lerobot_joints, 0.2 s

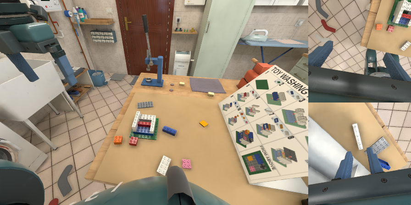R joints 111 73 -111 68 -84 92 23, 451 -570 163, 0 0 -100, -47 -88 0, 31. L joints -6 121 32 113 128 -98 36, 333 328 336, 0 0 -100, 0 -100 0, 110. Torso joints 372. Base. Camera 112 13 487, 74 12 -66, 16 -99 0
{"right_j1.pos": 111.5, "right_j2.pos": 72.7, "right_j3.pos": -111.3, "right_j4.pos": 68.1, "right_j5.pos": -84.1, "right_j6.pos": 91.6, "right_j7.pos": 22.5, "right_grip.pos": 29, "left_j1.pos": -6.1, "left_j2.pos": 120.8, "left_j3.pos": 31.8, "left_j4.pos": 113.0, "left_j5.pos": 127.9, "left_j6.pos": -97.5, "left_j7.pos": 36.2, "left_grip.pos": 100, "t1.pos": 372.1, "forward.pos": 0.0, "left.pos": 0.0, "turn_left.pos": 0.0}

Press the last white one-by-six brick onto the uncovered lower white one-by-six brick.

{"right_j1.pos": 107.8, "right_j2.pos": 72.8, "right_j3.pos": -116.6, "right_j4.pos": 68.5, "right_j5.pos": -81.8, "right_j6.pos": 82.8, "right_j7.pos": 22.3, "right_grip.pos": 29, "left_j1.pos": -6.1, "left_j2.pos": 120.9, "left_j3.pos": 31.9, "left_j4.pos": 112.8, "left_j5.pos": 128.0, "left_j6.pos": -97.6, "left_j7.pos": 36.1, "left_grip.pos": 100, "t1.pos": 371.1, "forward.pos": 0.0, "left.pos": 0.0, "turn_left.pos": 0.0}
